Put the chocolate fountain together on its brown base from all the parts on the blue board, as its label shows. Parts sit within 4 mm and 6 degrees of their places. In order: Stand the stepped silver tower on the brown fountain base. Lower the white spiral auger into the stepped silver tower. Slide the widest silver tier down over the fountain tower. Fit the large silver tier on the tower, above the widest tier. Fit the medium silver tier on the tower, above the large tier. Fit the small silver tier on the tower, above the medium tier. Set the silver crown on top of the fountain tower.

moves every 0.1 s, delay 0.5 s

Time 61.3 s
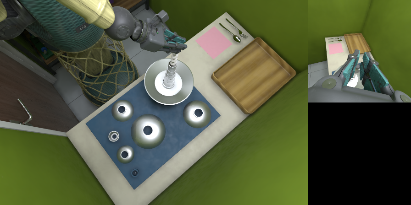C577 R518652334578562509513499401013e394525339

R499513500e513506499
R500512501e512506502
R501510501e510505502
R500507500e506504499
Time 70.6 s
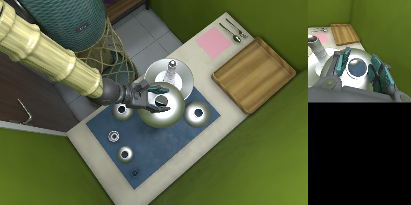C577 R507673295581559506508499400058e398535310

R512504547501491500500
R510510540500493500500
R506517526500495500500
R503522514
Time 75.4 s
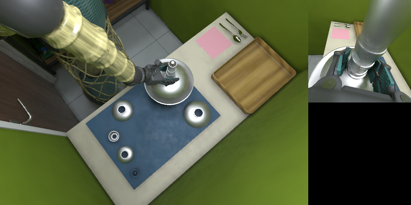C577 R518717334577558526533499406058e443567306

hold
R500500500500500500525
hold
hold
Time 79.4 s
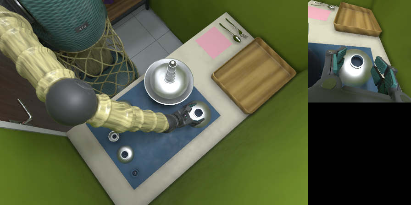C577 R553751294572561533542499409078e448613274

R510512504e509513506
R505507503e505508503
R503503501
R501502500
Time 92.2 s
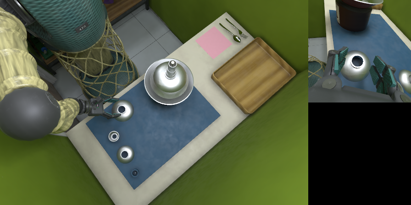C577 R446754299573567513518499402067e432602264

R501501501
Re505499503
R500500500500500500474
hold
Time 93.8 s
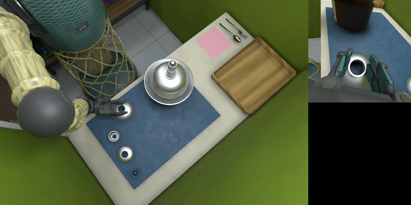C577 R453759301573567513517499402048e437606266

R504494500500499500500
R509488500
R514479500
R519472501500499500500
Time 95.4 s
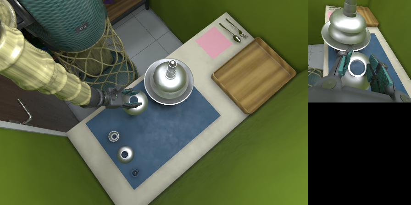C577 R476716304573567516522499403048e422557294

R521452517
R523455518
R527459522500499500500
R531465525
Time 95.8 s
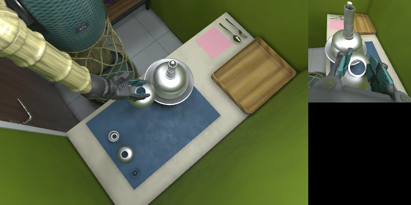C577 R486694308572567516523499403048e407541306

R536476528
R539487529501498499500
R537499526
R530507520
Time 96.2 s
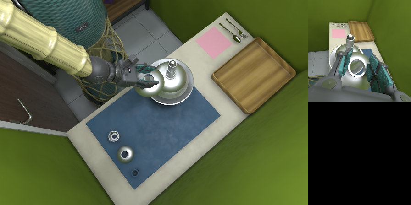C577 R495674316572567517523499403048e391532313

R518515513500499500500
R508521507
R502528502
R500533500
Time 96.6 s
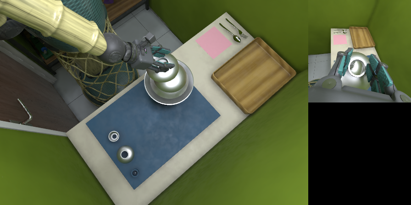C577 R512663329572567518525500403048e395531319

R500533500
R500531500e529514505
R499524500e520513492
R499517499e513510493
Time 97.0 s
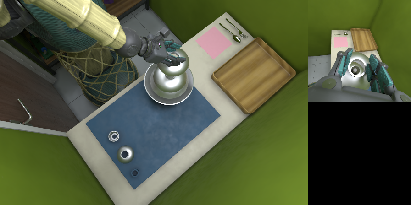C577 R519670335572567519526500404048e409533327

R499510499e508506498
R500505501e504503501
R500501501e502501500
Re501500500
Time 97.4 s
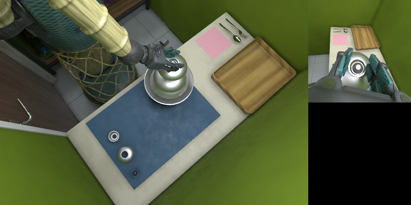C577 R519684335572567520526500404048e421539330

hold
hold
hold
R500501500
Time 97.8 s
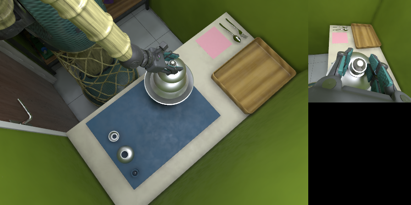C577 R519688335572567519526500404048e424541330

R500502499
R500503499
R499504500
R499504501
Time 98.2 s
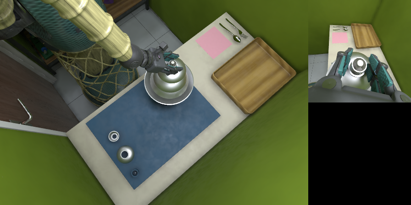C577 R519688334572567519526500404048e424541330

R500504500
R500504500
R500505500
R500505500
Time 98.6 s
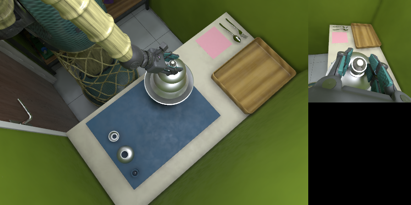C577 R519689334572567519526500404048e425541329

R500505500e504503499
R500505500e503504496
R500505500e503504495
R500505500e503504494
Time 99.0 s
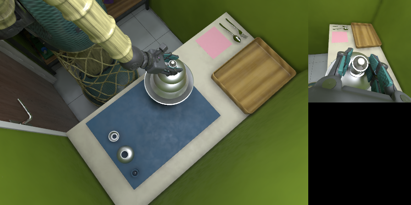C577 R519691334572567520526500404048e427542330

R500505500e503504493
R500506500e503504493
R500505500e503504494
R500505500e503504494
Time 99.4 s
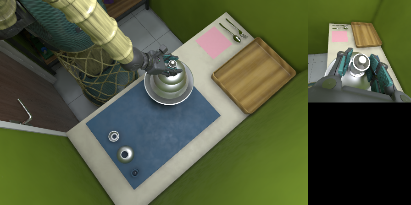C577 R519693334572567519526500404048e429544329

R500505500e503505494
R500506500e503505494
R500504500e502504496
Re501501498
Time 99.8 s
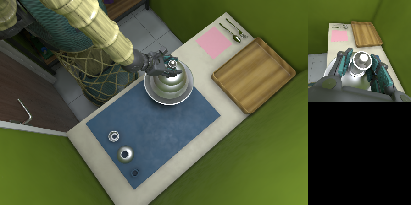C577 R519696334572567519526500404048e430546327

hold
hold
R500500500499500500525
hold
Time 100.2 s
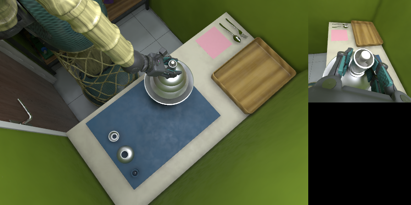C577 R519698334572567520526500404048e431548324

R500500500500500500500
hold
hold
R496499500
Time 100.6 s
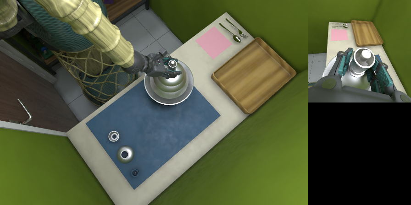C577 R519698334572567519526500404048e432548324

R490498499
R483495496
R475493494e482492492
R470495490500501500500
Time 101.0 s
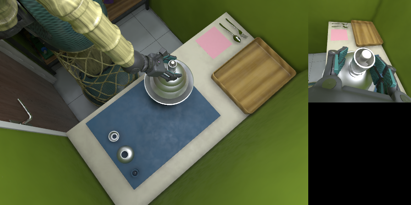C577 R519698334572567519526499404073e432548324

R470500485500502500496
R471507477500504500500
R472515468500507499500
R472521463500509499500
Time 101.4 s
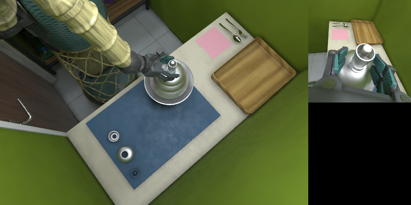C577 R515697333572567519526499404073e429546323

R474523461500509500500
R475524460500509500500
R476525461500510500500
R476526461500511500500e508521473
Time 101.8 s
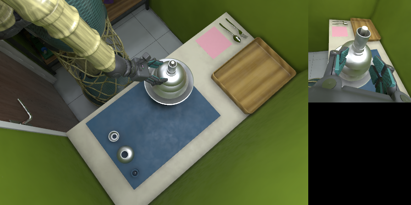C577 R500698324573567516522499402069e424545317

R477526461499510500500e506523471
R477526460499510500500
R477527460499511500500
R477527460500511500500
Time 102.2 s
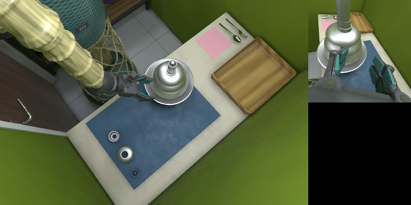C577 R490707309575566508510500401069e426550310

R477527461500511500500
R477527461499511500500
R477528461499511500500
R477527462499511500500
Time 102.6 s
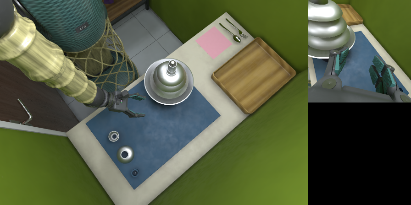C577 R479720289575565495494499400069e429563293

R477527462499510500500
R477527462500510500500
R477527463500511500500
R479524467499510500500
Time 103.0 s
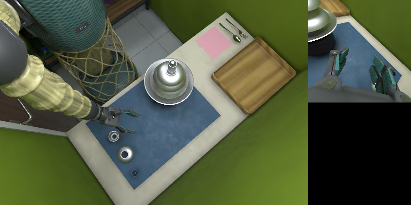C577 R469732272574565483478499402069e428575279

R482520473499508500500
R488514480500506500500
R491509486500505501500
R494506492
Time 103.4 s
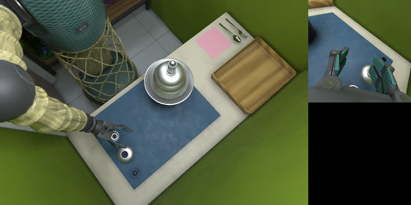C577 R459744255571565472464500407069e425587267

R498503497
R500501499500501500500
hold
hold
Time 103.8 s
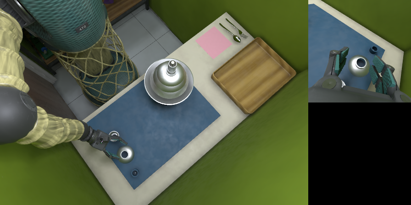C577 R453751245568564465455499411069e422594262

hold
hold
R503504498
R508510496500500500488
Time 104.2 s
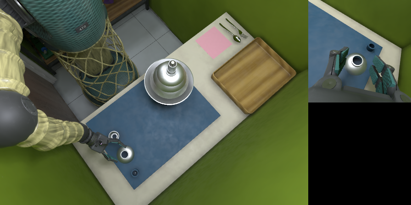C577 R452753242566565463452499412069e422595261

R513517493
R515520492
R512517493
R509512495
R506507497
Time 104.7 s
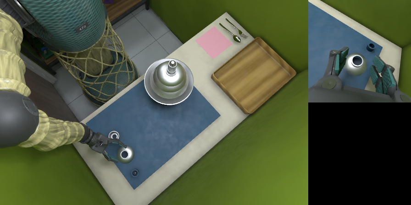C577 R453754241566565463452499412069e422596260

R503504499
hold
hold
R499499501500500500474
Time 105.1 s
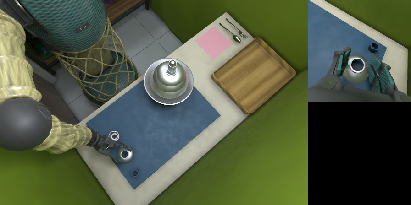C577 R458762238566565463452499412057e426603259

hold
R500500500
hold
R501499500
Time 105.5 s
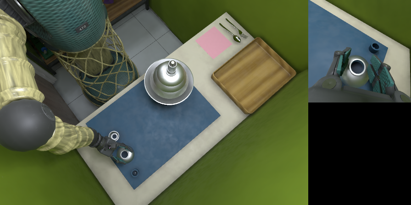C577 R460764238566565463452499412057e427606259

R501496500
R500491500
R500485500
R500482501
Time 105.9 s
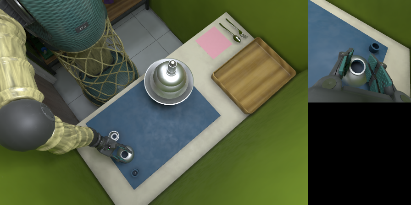C577 R459763238566565463452499412043e427605259

R500484501
R500488500
Re501495503
R500498500
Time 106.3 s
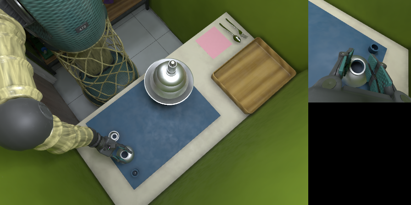C577 R459761238566565463452499412043e426604259

hold
hold
R502495504500499500500
R505489508500498500500
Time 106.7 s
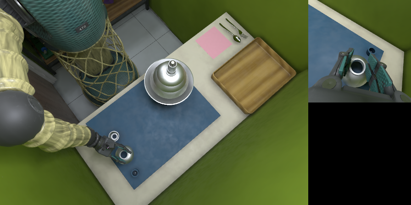C577 R459755238566565463452499412043e425597261

R510481514500497500500
R513473519500496500500
R516466524500495500500
R518462528500494500500
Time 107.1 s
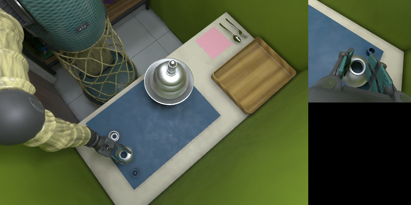C577 R459755238566565463452499412043e425597262

R520459530500493500500
R521459530500493500500
R521459530500493499500
R521460531500493499500
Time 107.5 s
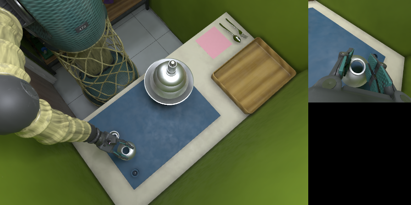C577 R464745245568565466456499410043e426589267

R521459532500493500500
R521460532500494500500
R521460532500494500500
R521462532500493500500
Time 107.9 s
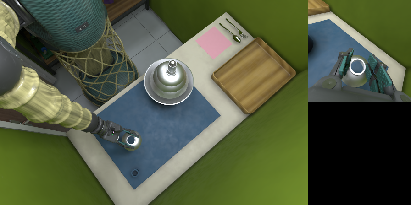C577 R472728258571565473465499406043e426572280

R521462533501493499500
R521462534501493499500
R521462534500493500500
R522462535500493500500
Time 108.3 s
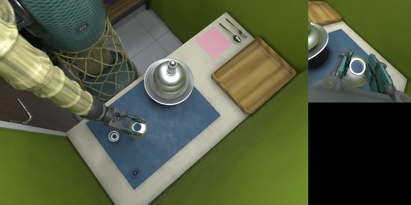C577 R482708273573565480475498403043e421552299

R522463535500493500500e474480522
R522464535501493499500
R522466535501493499500
R523468537500493500500
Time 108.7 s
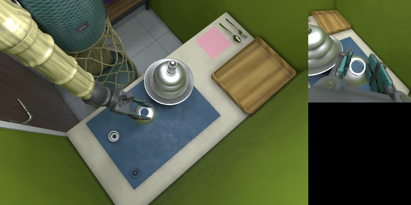C577 R491692288575565487484499401043e413540314

R525472540500492500500
R526476542500492500500
R526482541501492499500e497498506
R525489540501493499500e504501503
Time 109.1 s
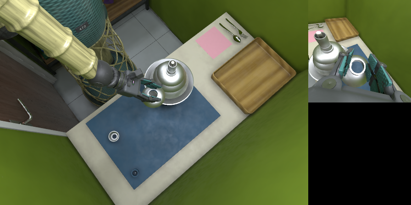C577 R499678302576565494493499400043e405533322

R522497535500494500500e511503504
R517505527500495500500e517505505
R510515516501496499500e521508504
R504522506e524509504
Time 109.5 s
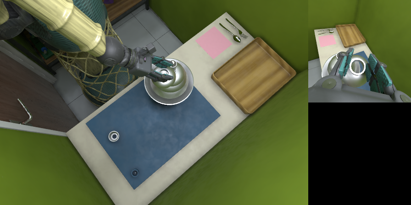C577 R509666320576565501504498400043e399529330

R501521501e521508503
R500516500e516506503
R499510500e510504503
R499505500e505502502
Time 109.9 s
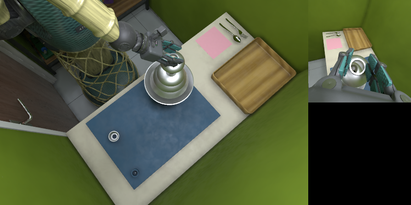C577 R518666334576565508512498401043e403530333

Re502500501
hold
hold
hold
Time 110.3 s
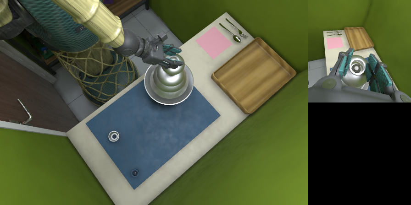C577 R518675334576564509513499401043e413534335

R500500500
R500501499
R500503499500500501500
R500504500
R500504500
R500503500
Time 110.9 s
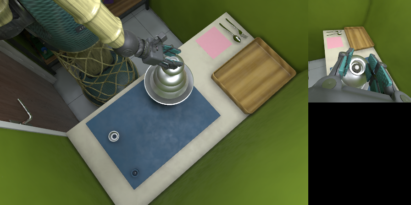C577 R518675334576564509513499401043e414534336

R500504500
R500505500
R500506500
R500506500
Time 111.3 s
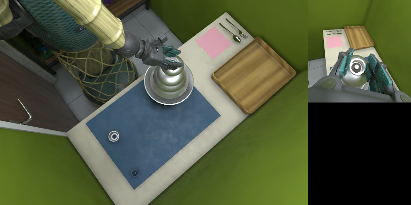C577 R518677334575565509513499401043e415534335

R500505500
R500505500
R500505500
R500505500
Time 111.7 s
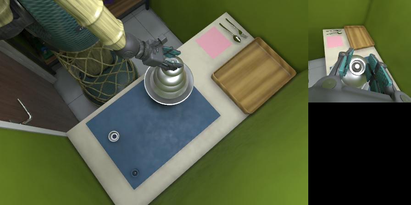C577 R518678334575565509513499401043e416535335

R500505500
R500506500
R500506501
R500506501
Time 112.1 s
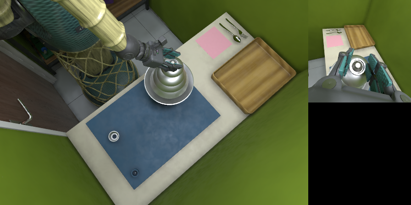C577 R518681334575565509513499401043e420537336

R500505500e504503499
R500505500e503504495
R500505500e503504494
R500505500e504504494
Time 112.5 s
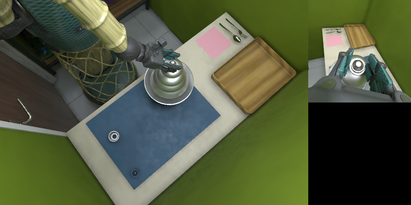C577 R518684334575565509513499401043e422538337

R500505500e504504493
R500506500e504504493
R500505500e503504494
R500503500e501502496
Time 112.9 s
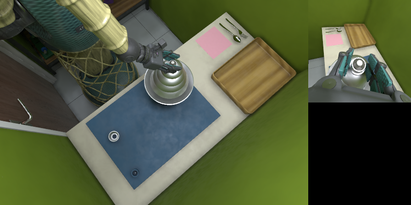C577 R518686334575565509513499401043e424539336

Re500501498
hold
hold
R500500500500500500525
